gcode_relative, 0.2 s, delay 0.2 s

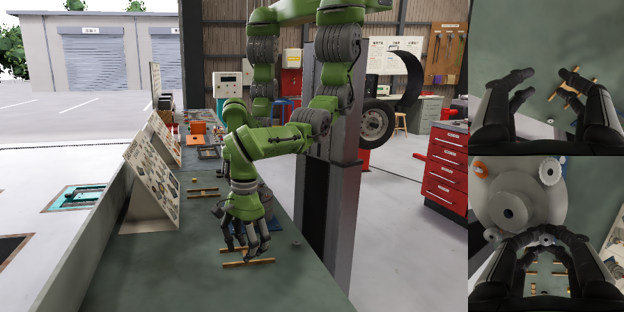R 340 15 120, 0 0 -100, 96 -28 0, 0, tips 19 -6 146, 18 5 147, -18 6 146, -18 -5 146. L 514 355 99, -1 0 -100, 18 -98 0, 37, tips 19 27 146, 18 -26 147, -18 -26 147, -18 27 146. Base. Camera 863 918 519, -48 -83 -28, -87 50 -1

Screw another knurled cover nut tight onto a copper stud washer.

T1 G91 G1 X0.8 Y0.3 Z3.1
T1 M100 (thumb) -0.8 -8.1 2.5
T1 M100 (index) 0.0 10.3 4.3
T1 M100 (middle) 0.0 9.3 4.1
T1 M100 (ring) 0.0 -10.0 4.0
T2 G91 G1 X0.0 Y0.0 Z0.0 A0.0 B0.0 C0.0 S37.5
